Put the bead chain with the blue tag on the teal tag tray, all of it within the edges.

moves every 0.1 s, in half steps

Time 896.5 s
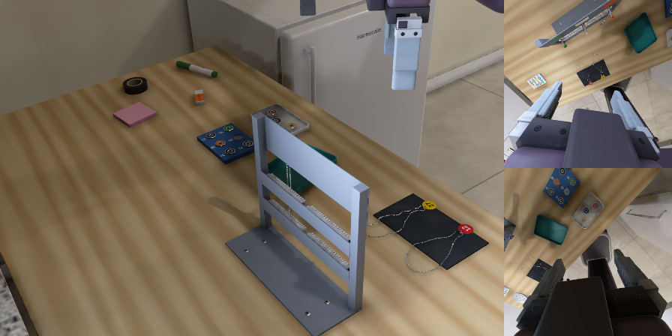C536 R524607530500600500508500600094e567499553 L548594432500600500507500600094e581482460

R501498502 L501498502
L500502504498498504500
L497510507494498506493
R504498502 L490520511491496512500
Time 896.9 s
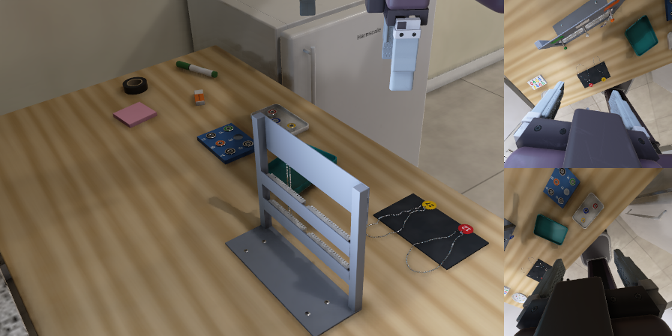C536 R524607530500600500508500600094e567499553 L547596433497600497506503600087e581482460

L483528515489492516493
L478538518486490523500
L475546520484488528493
L472552524485486533500
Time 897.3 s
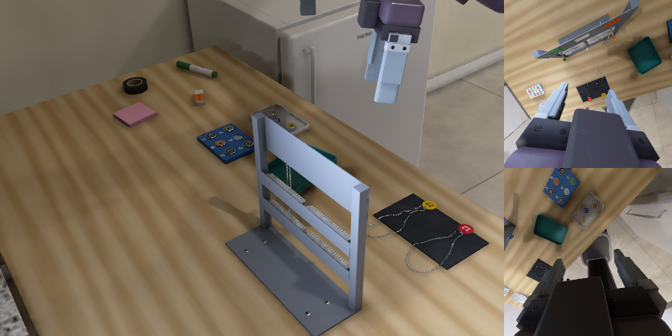C536 R524607530500600500508500600094e567499553 L542605436481597487497513599073e578485461

L471552525486486534493
L469552526487488536500
L470550528491488538493
L472550527493488539500
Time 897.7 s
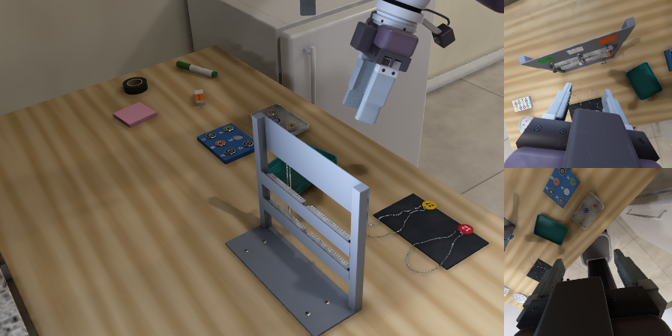C536 R524607530500600500508500600094e567499553 L535616441460588476484519597059e569495460

L472550524493490539494
L472550524496490540500
L472550524498488539494
L474546523500484538500
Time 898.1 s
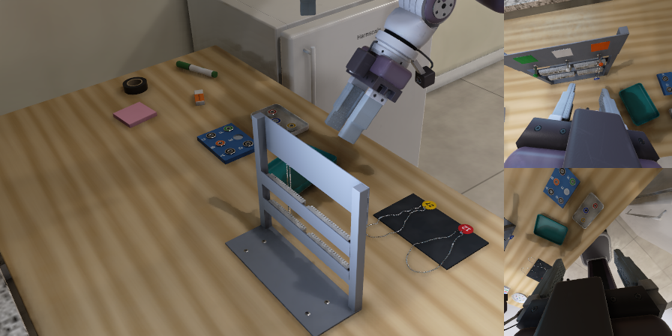C536 R524607530500600500508500600094e567499553 L528627445440574470471515594047e558513459

L477544521498482536496
L479540520499478533500
L481538519500476531496
L484532517499476529500
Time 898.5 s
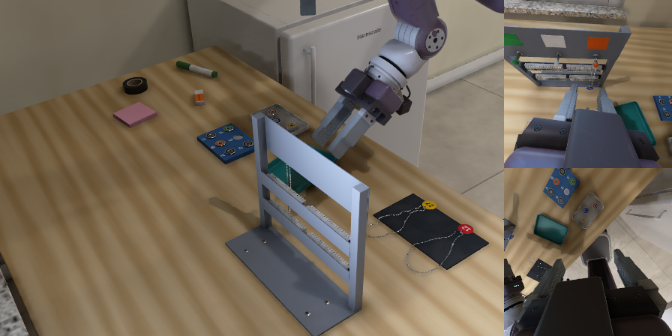C536 R524607530500600500508500600094e567499553 L523635448431559459453507588039e550532467

L487528513498480524500
L490520511500484519500
L494514509499488514500
L497508507500492507500
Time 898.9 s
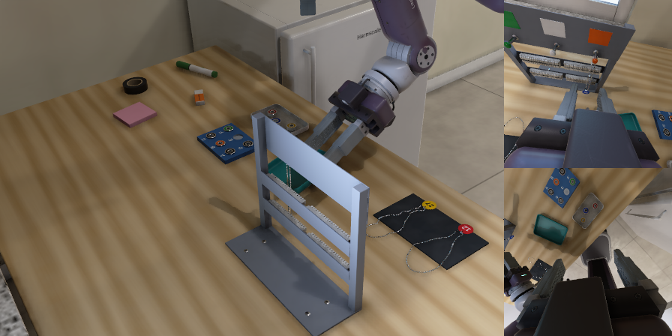C536 R524607530500600500508500600094e567499553 L521640450429550451444500583039e547543476

hold
hold
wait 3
L504496502
hold
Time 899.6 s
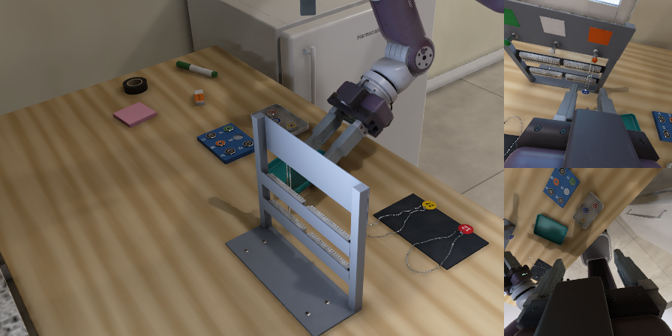C536 R524607530500600500508500600094e567499553 L521640450429550451443500582039e547544478

hold
L500498500499500503496
L492500495
L483502492500500500495
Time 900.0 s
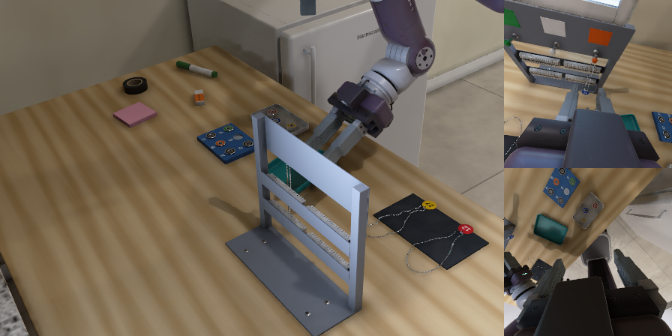C536 R524607530500600500508500600094e567499553 L520640450428549451443500582035e547545477

L472504484
L465506477500500500496
L462504476500500500500
L468500478
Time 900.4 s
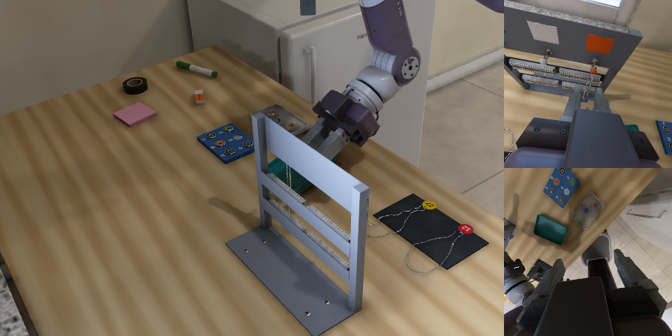C536 R524607530500600500508500600094e567499553 L513641445429550450443500582026e546545473

L473498483
L481498488
L490496495
L499496498500500500497
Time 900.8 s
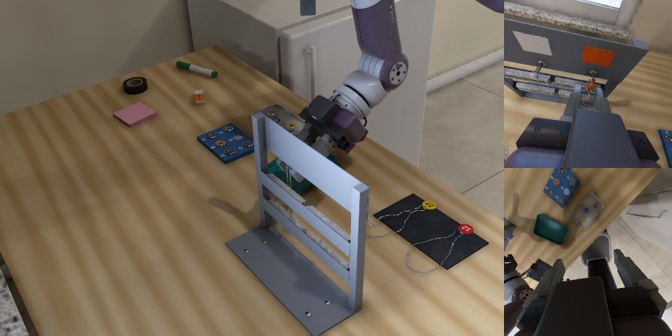C536 R524607530500600500508500600094e567499553 L508641442429550451443500582026e546544470

L503496501500500500497
L503498501500500500477
hold
hold
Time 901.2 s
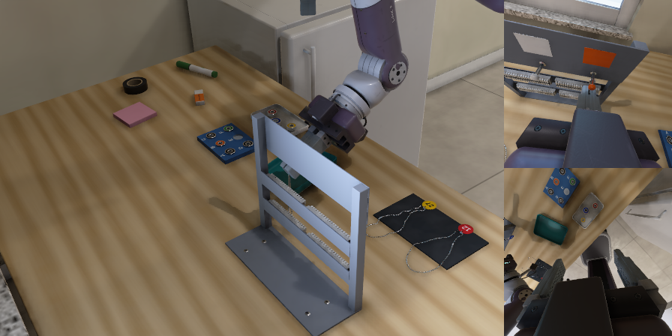C536 R524607530500600500508500600094e567499553 L508641442429550451443500582002e546544470

L502498503
hold
hold
hold
hold
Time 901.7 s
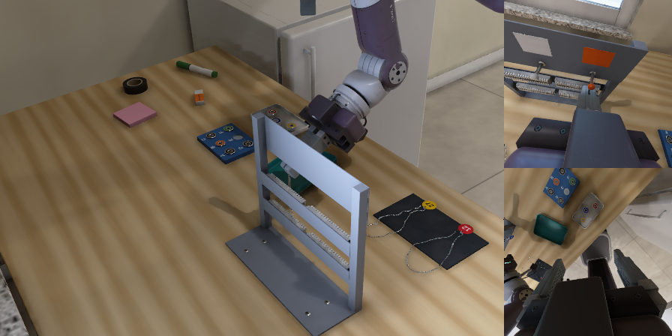C536 R524607530500600500508500600094e567499553 L508641442429550451443500582002e546544470

L508496505
L515492510
L520488514
L521484515
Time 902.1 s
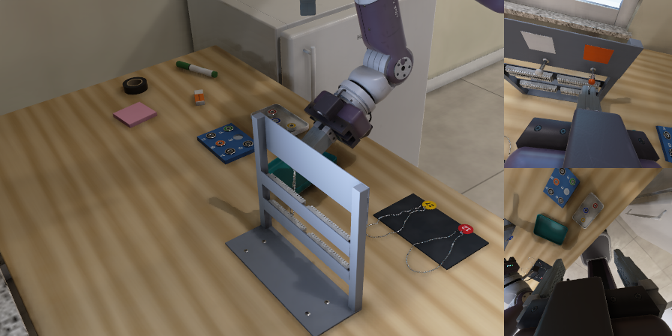C536 R524607530500600500508500600094e567499553 L511640444429550451443500582001e546543471

L520482514
L517480513
L512476509
L508476505
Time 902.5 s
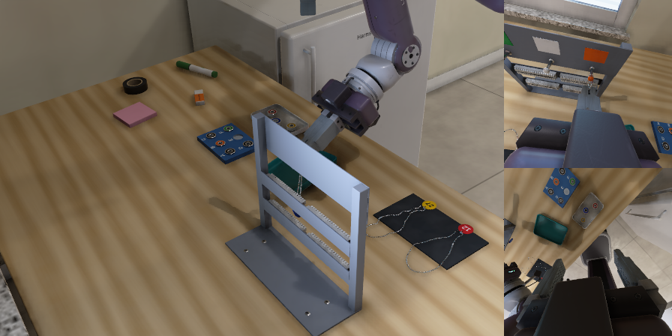C536 R524607530500600500508500600094e567499553 L514636446429550451443500582001e547540473

L504476502
L501476502
L501476502
L501474502
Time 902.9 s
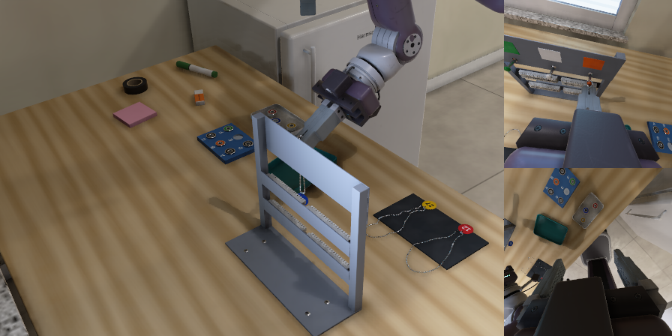C536 R524607530500600500508500600094e567499553 L514631446429550451443500582001e548535474

L500472500
L500472500
L501468502
L504466502
